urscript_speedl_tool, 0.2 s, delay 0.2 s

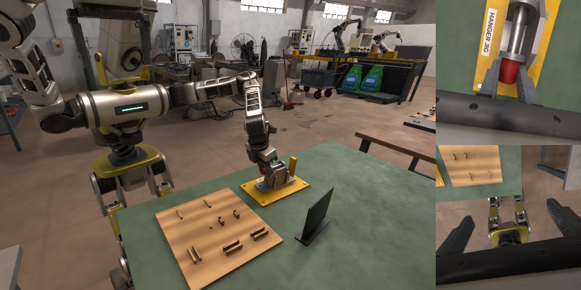R -202 44 478, 0 100 0, -78 0 -63, 110. L 184 445 694, 29 94 18, 52 0 -86, 25. Base. Camera 534, 1 44 90, 100 -2 0

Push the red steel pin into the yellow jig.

speedl(in_tool([0.000, 0.000, 0.000, 0.00, 0.00, 0.00]), a=5) # right
rq_move(0) # right
speedl(in_tool([-0.002, 0.001, -0.001, 0.00, 0.00, 0.00]), a=5) # left
rq_move(162) # left
set_base([0.000, 0.000, 0.00])
